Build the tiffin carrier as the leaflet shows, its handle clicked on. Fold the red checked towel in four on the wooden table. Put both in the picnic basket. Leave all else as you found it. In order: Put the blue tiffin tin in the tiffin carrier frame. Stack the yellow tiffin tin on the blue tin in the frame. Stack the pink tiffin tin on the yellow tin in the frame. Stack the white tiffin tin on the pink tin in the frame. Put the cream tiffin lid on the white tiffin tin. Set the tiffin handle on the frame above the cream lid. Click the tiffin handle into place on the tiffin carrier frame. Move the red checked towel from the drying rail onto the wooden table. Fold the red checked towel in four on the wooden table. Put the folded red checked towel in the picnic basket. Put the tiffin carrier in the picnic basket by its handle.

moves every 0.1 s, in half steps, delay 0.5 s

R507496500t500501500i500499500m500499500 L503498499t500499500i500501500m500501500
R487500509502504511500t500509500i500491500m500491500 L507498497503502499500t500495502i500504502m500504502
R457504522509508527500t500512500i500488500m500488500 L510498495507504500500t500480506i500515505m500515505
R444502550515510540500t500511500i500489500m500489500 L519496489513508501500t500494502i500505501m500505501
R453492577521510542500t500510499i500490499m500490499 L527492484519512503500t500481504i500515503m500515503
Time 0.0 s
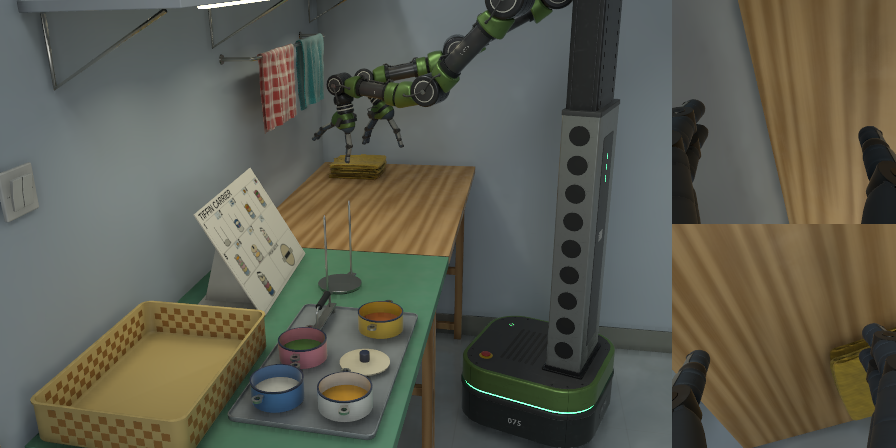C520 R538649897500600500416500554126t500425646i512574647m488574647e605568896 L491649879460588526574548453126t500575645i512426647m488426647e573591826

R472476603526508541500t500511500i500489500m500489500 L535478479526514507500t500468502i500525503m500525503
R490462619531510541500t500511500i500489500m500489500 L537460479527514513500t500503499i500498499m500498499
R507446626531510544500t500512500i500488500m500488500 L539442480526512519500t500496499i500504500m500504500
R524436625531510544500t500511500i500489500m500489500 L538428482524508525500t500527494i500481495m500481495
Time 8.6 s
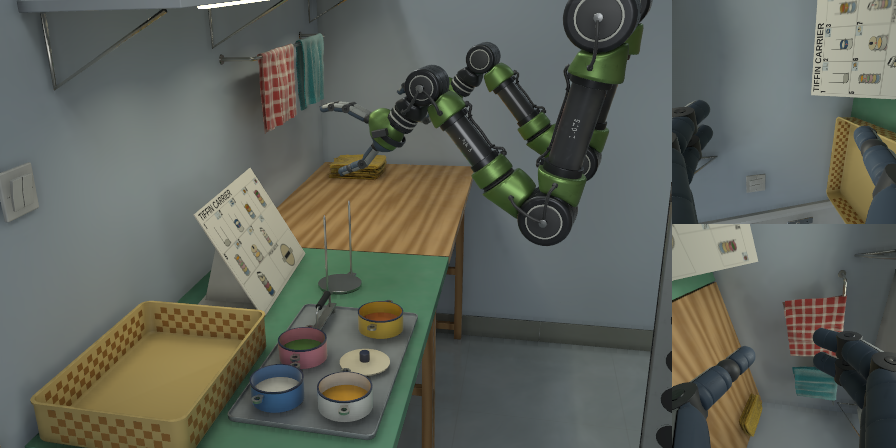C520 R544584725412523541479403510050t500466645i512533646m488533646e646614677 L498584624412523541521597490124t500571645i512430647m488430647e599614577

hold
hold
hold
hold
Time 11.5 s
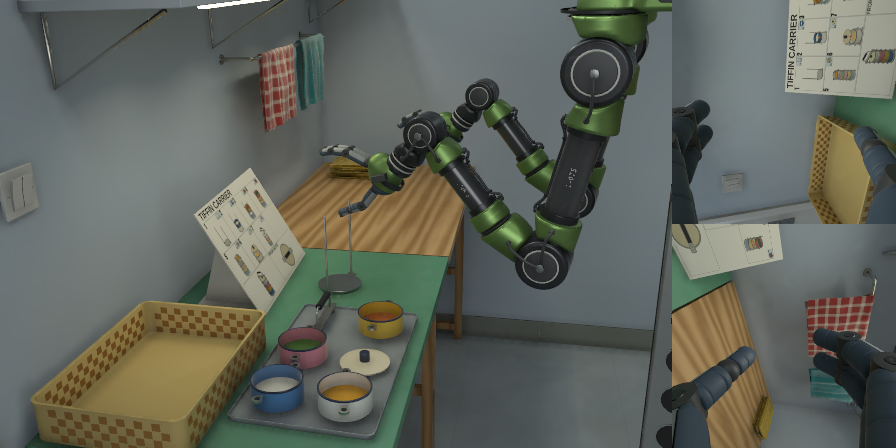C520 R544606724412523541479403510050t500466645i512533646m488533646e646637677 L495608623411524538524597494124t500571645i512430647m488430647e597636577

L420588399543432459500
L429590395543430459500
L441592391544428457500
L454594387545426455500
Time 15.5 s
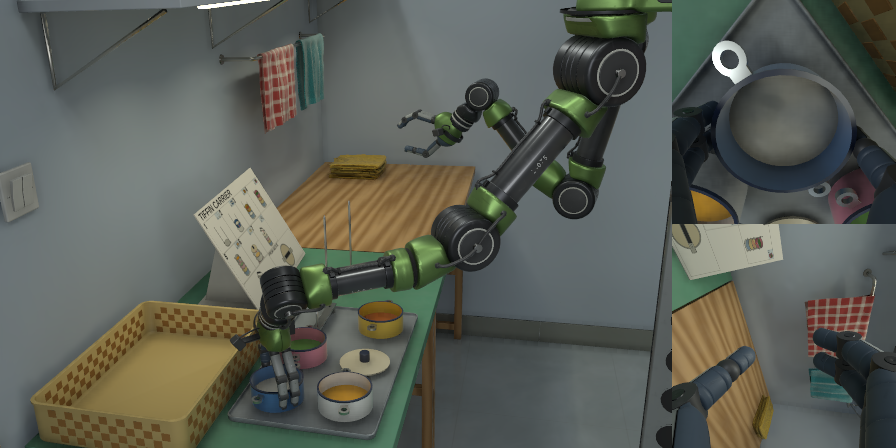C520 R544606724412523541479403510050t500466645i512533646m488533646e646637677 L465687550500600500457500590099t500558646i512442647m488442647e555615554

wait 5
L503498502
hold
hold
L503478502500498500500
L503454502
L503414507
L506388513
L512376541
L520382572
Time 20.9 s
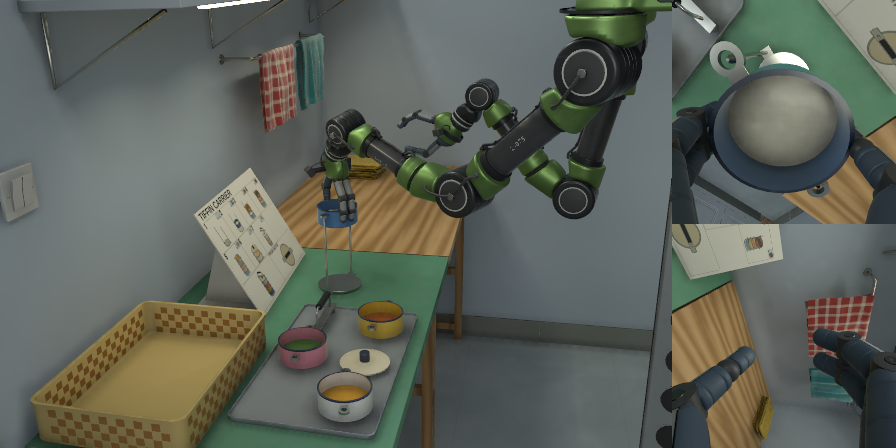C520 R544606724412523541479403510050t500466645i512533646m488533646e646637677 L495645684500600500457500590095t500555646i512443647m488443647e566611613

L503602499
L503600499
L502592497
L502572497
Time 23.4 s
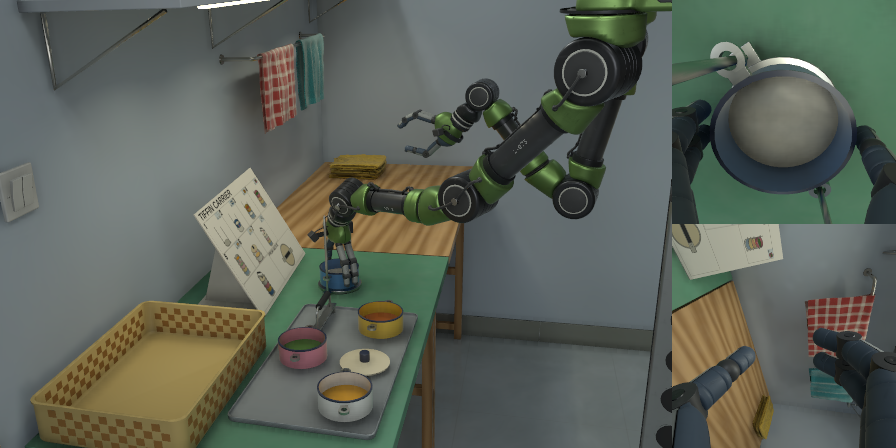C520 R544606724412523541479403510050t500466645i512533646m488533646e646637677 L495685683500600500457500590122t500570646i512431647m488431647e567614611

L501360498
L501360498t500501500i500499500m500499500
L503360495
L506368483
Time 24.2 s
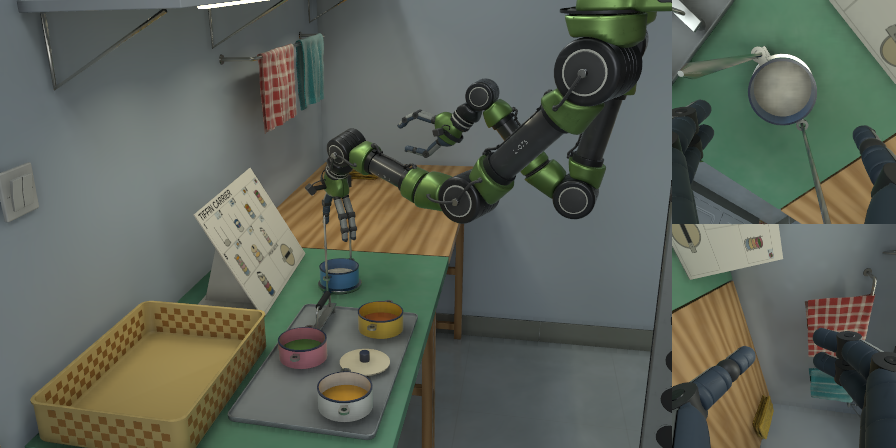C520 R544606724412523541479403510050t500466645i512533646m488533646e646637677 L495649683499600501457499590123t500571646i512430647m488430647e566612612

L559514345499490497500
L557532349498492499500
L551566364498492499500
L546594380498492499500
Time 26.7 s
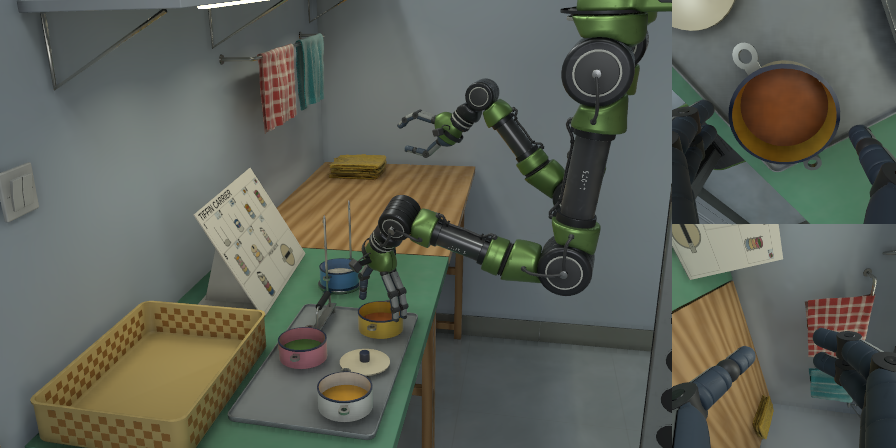C520 R544606724412523541479403510050t500466645i512533646m488533646e646637677 L519679618500600500442500582116t500566646i512433647m488433647e608638572

Lt500491501i500503501m500503501
Lt500476501i500511502m500511502
Lt500470500i500517501m500517501
L501496498t500476500i500519501m500519501
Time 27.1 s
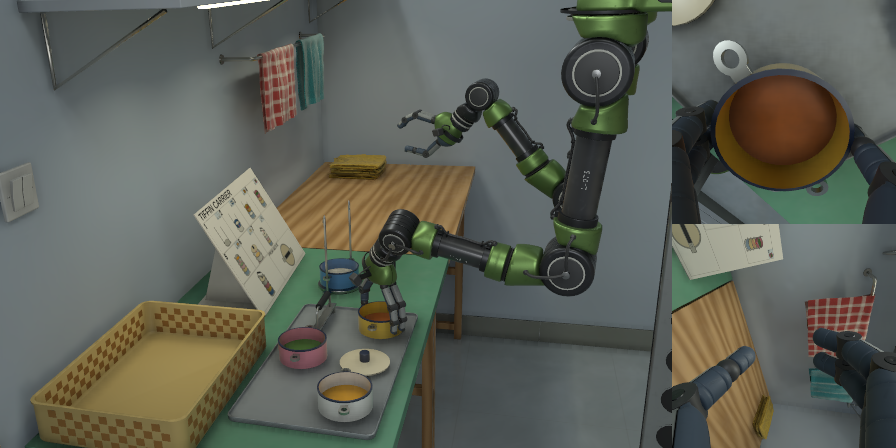C520 R544606724412523541479403510050t500466645i512533646m488533646e646637677 L519687618500600500442500582104t500562647i512440648m488440648e609638572

L501478498t500477499i500522500m500522500
L501454498t500478499m500523500
L501416503
L498386506m500521500
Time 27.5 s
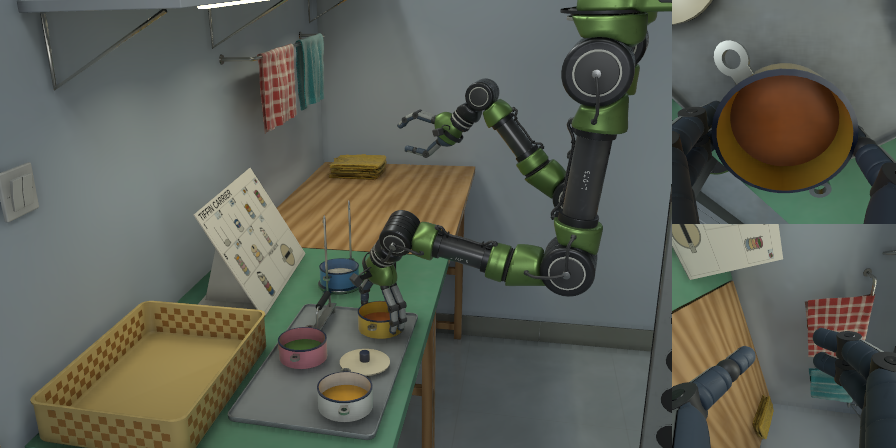C520 R544606724412523541479403510050t500466645i512533646m488533646e646637677 L519687618500600500442500582097t500557647i512443648m488443648e609638572

L493364522500504500500
L486358541
L477360566501508498500
L471364586501508498500
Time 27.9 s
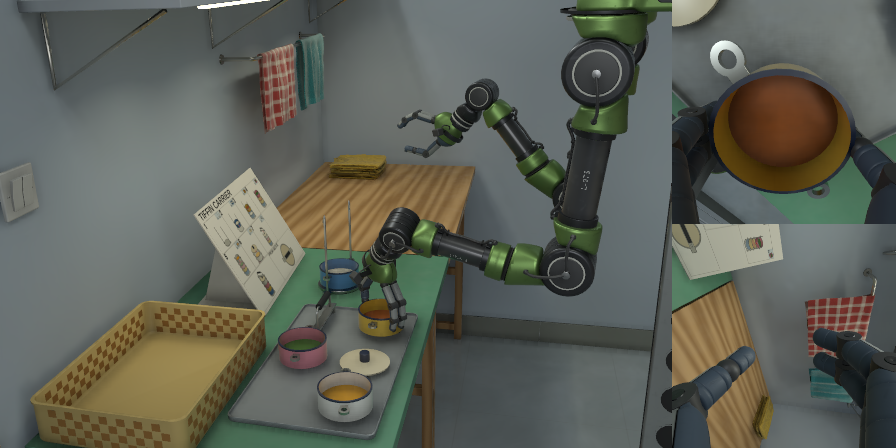C520 R544606724412523541479403510050t500466645i512533646m488533646e646637677 L519682618500600500442500582095t500556646i512444647m488443647e609638572

L466366597501510498500
L465372603500510500500
L460392614500510500500
L456418628500510500500
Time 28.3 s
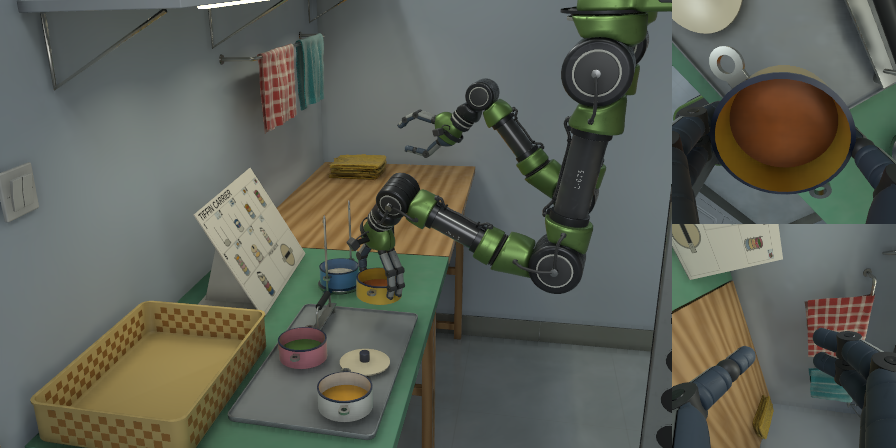C520 R544606724412523541479403510050t500466645i512533646m488533646e646637677 L517660622499600500443500582095t500556646i512444647m488444647e599637577

L450450644500508500500
L448474652502508501500
L448490652502508501500
L452496642502508501500t500476500i500519500
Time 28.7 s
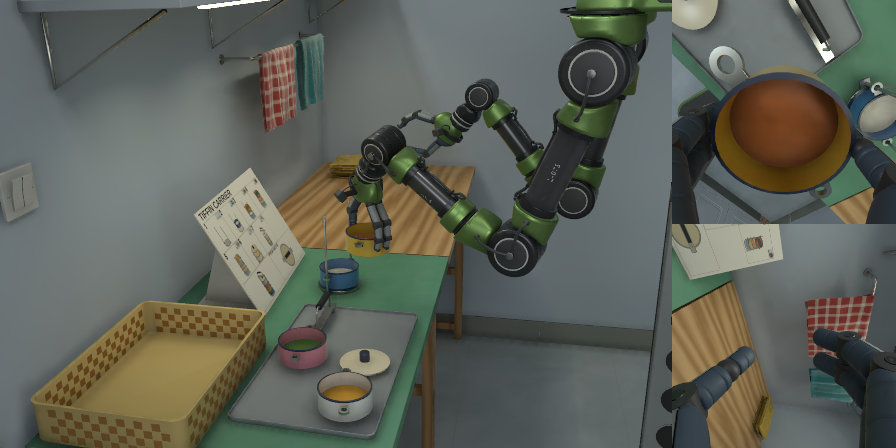C520 R544606724412523541479403510050t500466645i512533646m488533646e646637677 L511638639500600500448500586095t500556646i512444647m488444647e581629590

L461498613502506501500
L473500580
L485500542
L494500517502502501500
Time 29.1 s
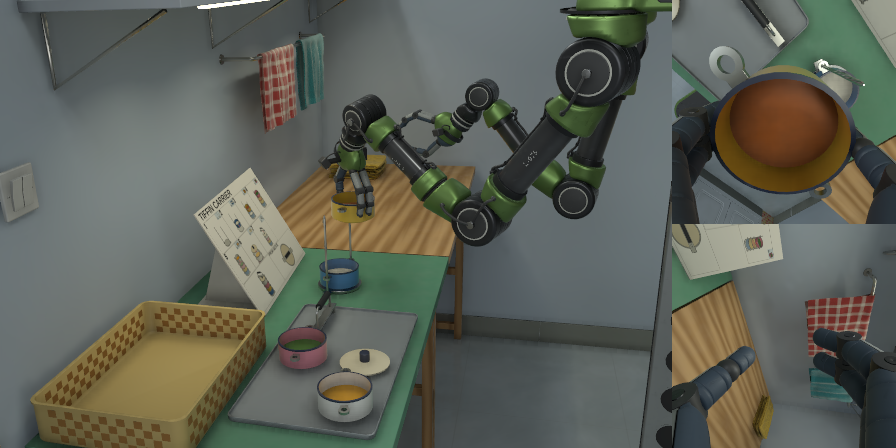C520 R544606724412523541479403510050t500466645i512533646m488533646e646637677 L503630663501600499453501588095t500556646i512445647m488444647e569618605

L499498502
hold
L500498496502500501500
hold
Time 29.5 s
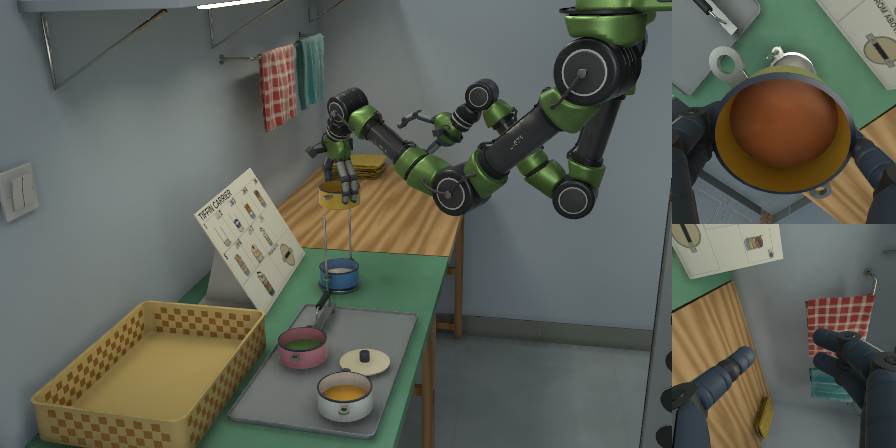C520 R544606724412523541479403510050t500466645i512533646m488533646e646637677 L496630682501600499456501590095t500556646i512444647m488444647e563608615

L501502498
L501516498500502500500
L499536497498504499500
L499550497497506498500
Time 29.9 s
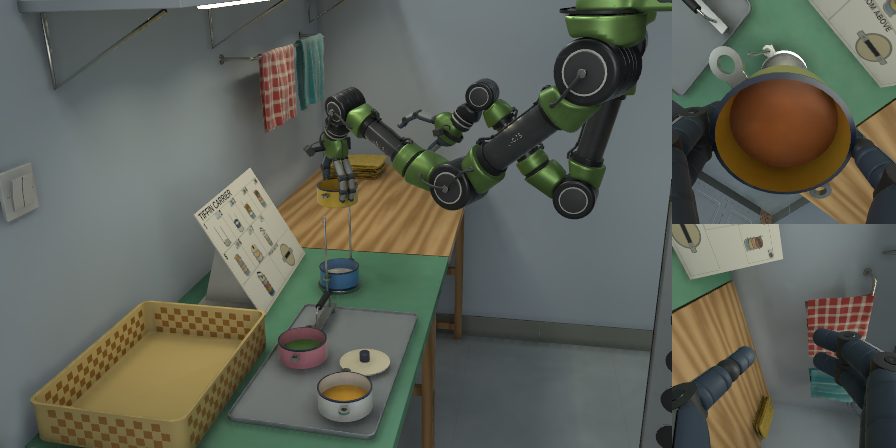C520 R544606724412523541479403510050t500466645i512533646m488533646e646637677 L496630684501600500456500590095t500556646i512444647m488444647e563608615

L498556496
L499550497498504499500
L499546497
L502546497
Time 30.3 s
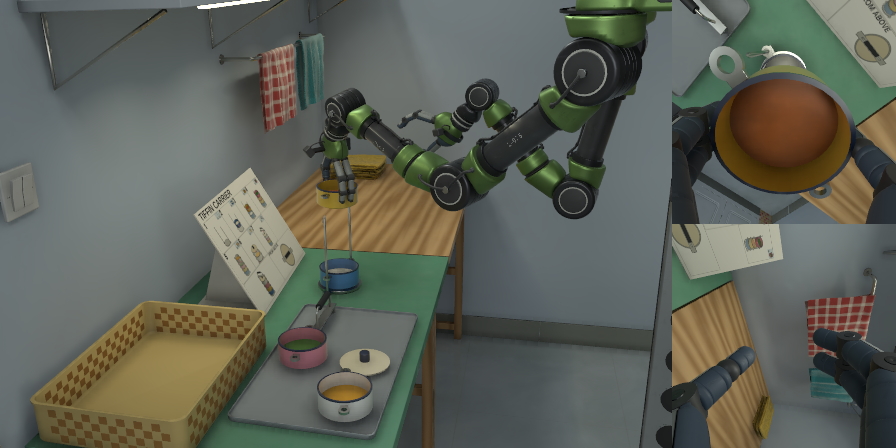C520 R544606724412523541479403510050t500466645i512533646m488533646e646637677 L495632684500600500457500590095t500556646i512444647m488444647e563608615

L502556497
L504576498
L501596498
L501608498
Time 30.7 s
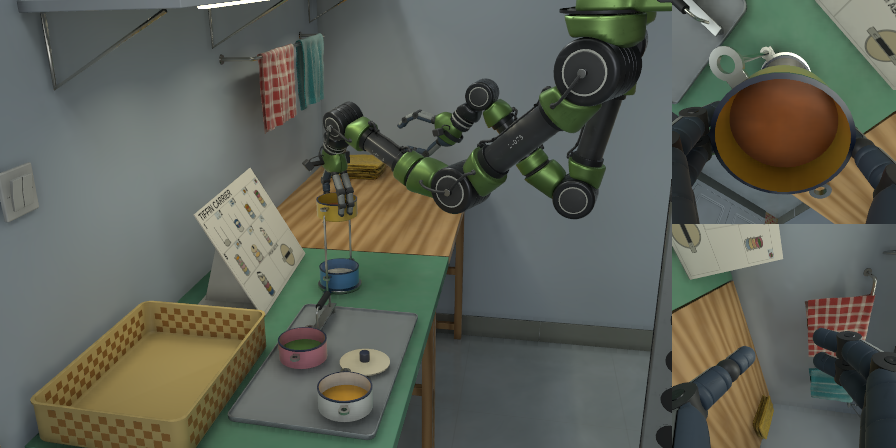C520 R544606724412523541479403510050t500466645i512533646m488533646e646637677 L495641683502600498459502591095t500556646i512444647m488444647e564610614

L501608498
L501588498
L503564499t500482501i500514501m500515501
L503542499t500494501i500505501m500505501
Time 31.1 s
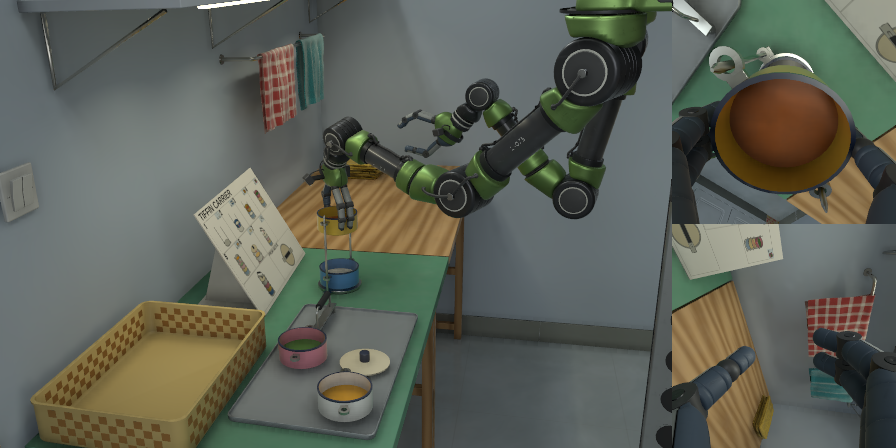C520 R544606724412523541479403510050t500466645i512533646m488533646e646637677 L495652683502600498460502591095t500556646i512444647m488444647e566612612

L503528499t500501500i500499500m500499500
L501514498t500502500i500498500m500498500
L501504498t500503500i500497500m500497500
Lt500504500i500496500m500496500
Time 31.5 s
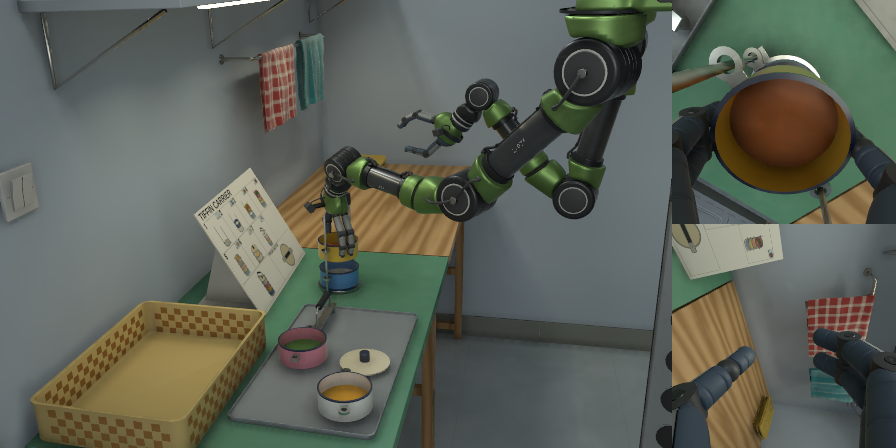C520 R544606724412523541479403510050t500466645i512533646m488533646e646637677 L495670683502600498460502591095t500556646i512444647m488444647e567613611

Lt500512500i500490500m500490500
Lt500510500m500492500
hold
L502494497i500498499m500498499
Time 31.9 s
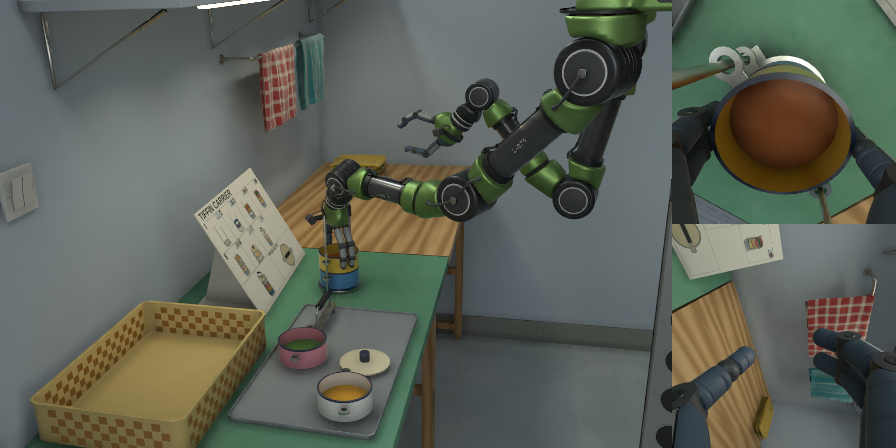C520 R544606724412523541479403510050t500466645i512533646m488533646e646637677 L495674684501600498460502591100t500559646i512442647m488441647e566613611

L501480498
L501460498
L501426498i500499500
L501398498
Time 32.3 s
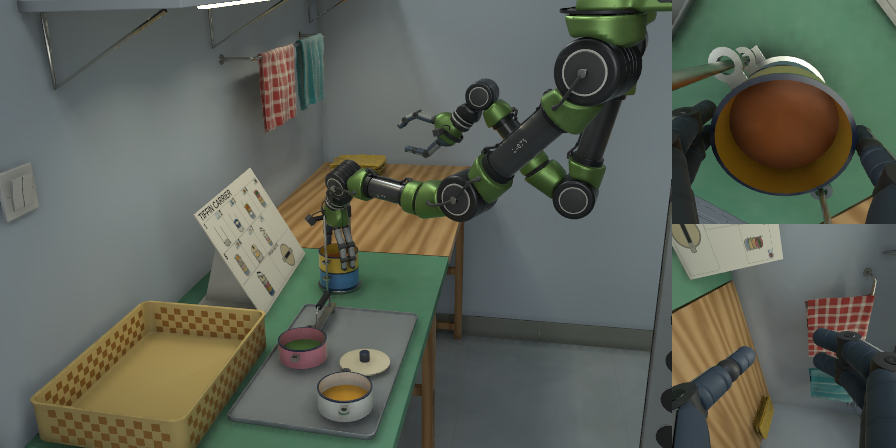C520 R544606724412523541479403510050t500466645i512533646m488533646e646637677 L495675683501600498460502591120t500570646i512433647m488432647e567613611

L501376498
L501368498
L501364498
L501370491t500501500i500499500m500499500
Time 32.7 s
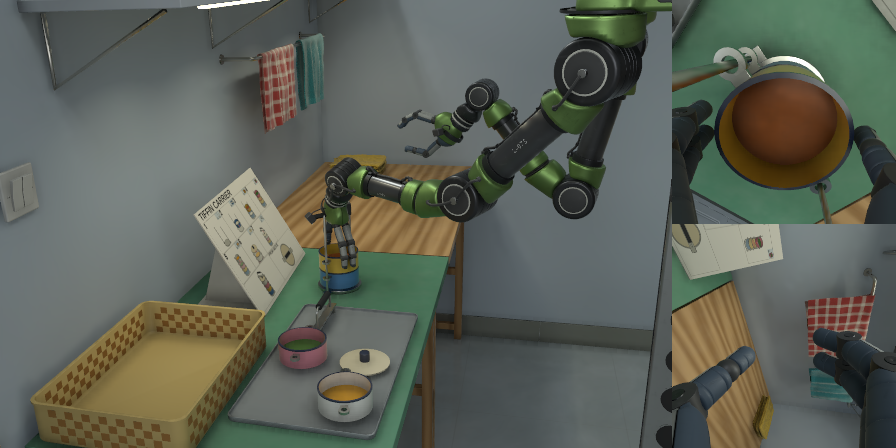C520 R544606724412523541479403510050t500466645i512533646m488533646e646637677 L495671683501600498460502591122t500570646i512432647m488431646e567613611

L495394456499496497500
L486426415499492497500
L478462374500488500500
L473484352500486500500
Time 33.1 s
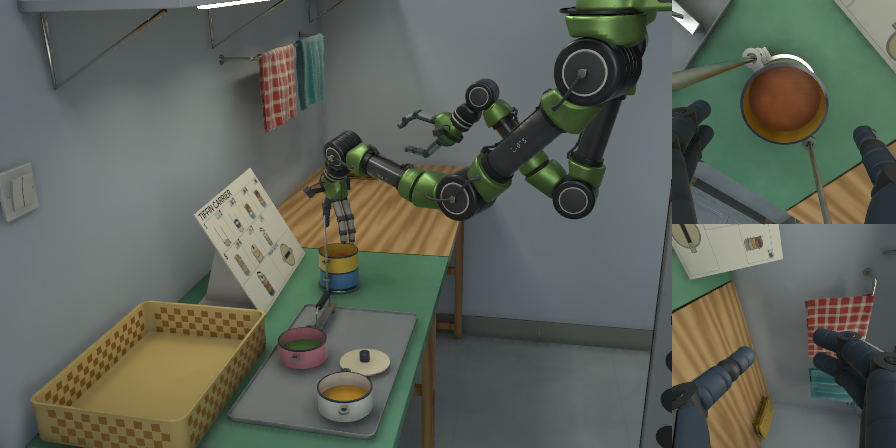C520 R544606724412523541479403510050t500466645i512533646m488533646e646637677 L495653683501600499460502591122t500570646i512431647m488431646e566612612

L473500342500486500500
L473510342500484500500
L474528348500484500500
L475546353499484502500
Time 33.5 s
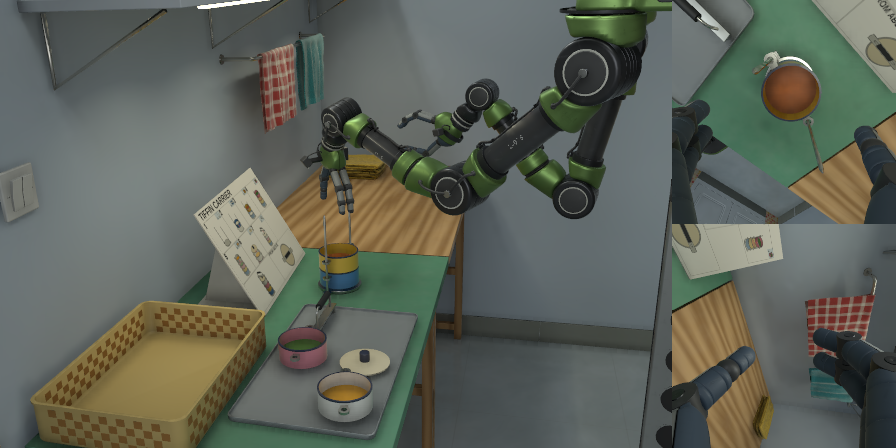C520 R544606724412523541479403510050t500466645i512533646m488533646e646637677 L493634675502600499457502590124t500571646i512430647m488430646e563611609

L477566362500486500500
L476578366500486500500
L477586369500486500500
L478588372499484502500
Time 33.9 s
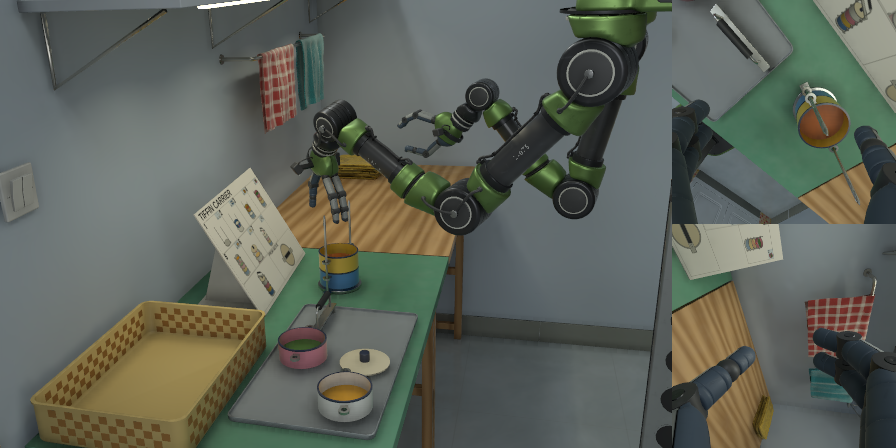C520 R544606724412523541479403510050t500466645i512533646m488533646e646637677 L489633653501600500450501587124t500571646i512430647m488430646e563617599

L478590372499484502500
L479590373499486502500
L481586378499486502500
L482578387499488502500
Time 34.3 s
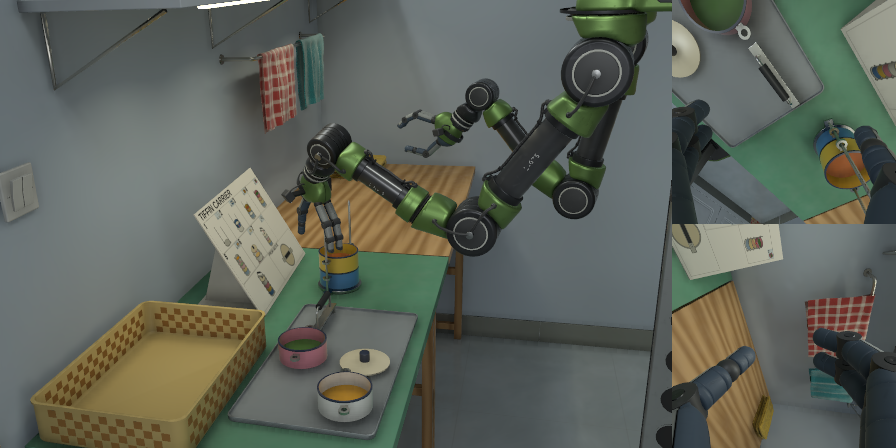C520 R544606724412523541479403510050t500466645i512533646m488533646e646637677 L484643628501600500443501582124t500571646i512430647m488430646e567623587

L486562410499490502500
L490542434499492502500
L494522465
L500508486
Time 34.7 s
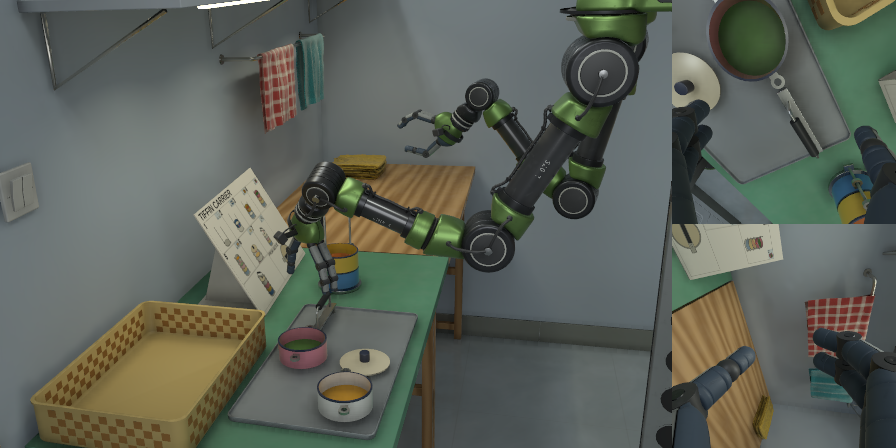C520 R544606724412523541479403510050t500466645i512533646m488533646e646637677 L479661604501600500435501576124t500571646i512430647m488430646e572628575

hold
L503498499500500500500
hold
L502502501t500496500i500504500m500504500
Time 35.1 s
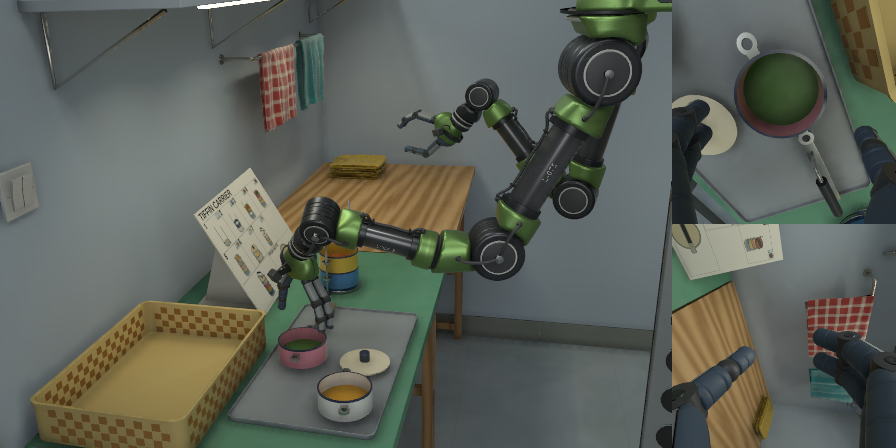C520 R544606724412523541479403510050t500466645i512533646m488533646e646637677 L476670590501600500431500572124t500571646i512430647m488430646e573629572

L501518503t500494502i500505502m500505502
L501536503t500498500i500502500m500503500
L502554504t500494501i500505501m500506501
L501560503t500484502i500512502m500513502
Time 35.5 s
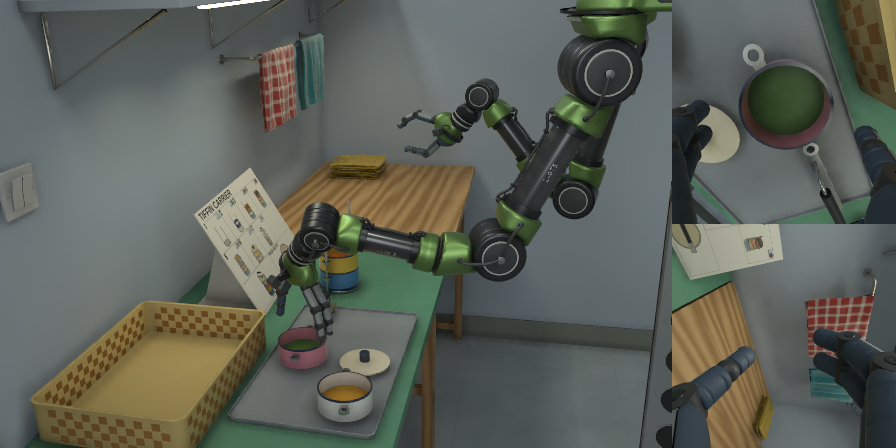C520 R544606724412523541479403510050t500466645i512533646m488533646e646637677 L476672588500600500430500572124t500571646i512430647m488430646e574629571

L502556504t500499500i500501500m500501500
L502548501t500502498i500499498m500500499
L503530499t500507498i500505498m500495498
L503516499501500503500t500504499i500508499
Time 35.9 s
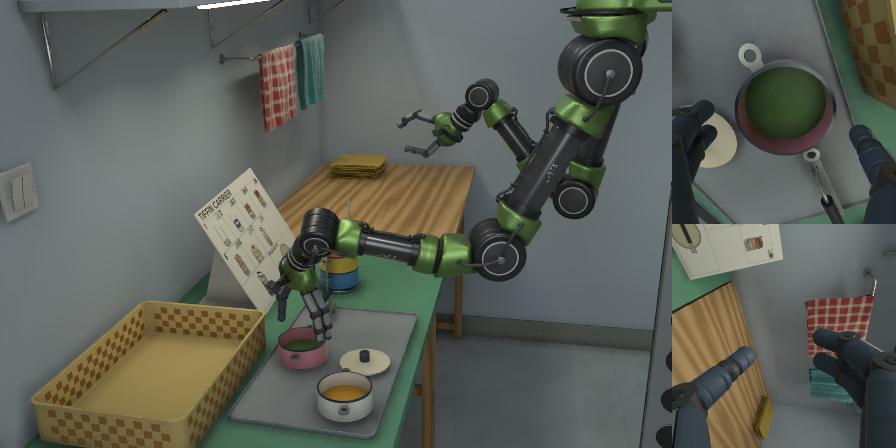C520 R544606724412523541479403510050t500466645i512533646m488533646e646637677 L476677588501600500430500572115t500567646i512434648m488435647e574629571

Lt500491501i500504501m500506501
Lt500479502i500509502m500516502
Lt500471501i500515502m500523502
Lt500477500i500520501
